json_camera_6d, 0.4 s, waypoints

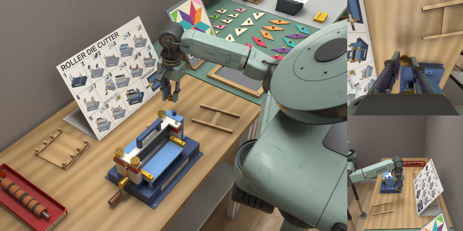R -9 -72 1383, -1 72 69, 84 38 -38, 25. Base. Camera 1022, 1 -73 -68
{"arm": {"position": [-0.009, -0.072, 1.383], "rotation": [0.537, -0.577, 0.615, 0.843, 0.377, -0.383], "gripper": 0.025}, "base": [0.000, 0.000, 0.000]}

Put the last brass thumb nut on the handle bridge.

{"arm": {"position": [0.000, -0.067, 1.276], "rotation": [-0.337, -0.644, 0.687, 0.941, -0.230, 0.247], "gripper": 0.021}, "base": [0.000, 0.000, 0.000]}
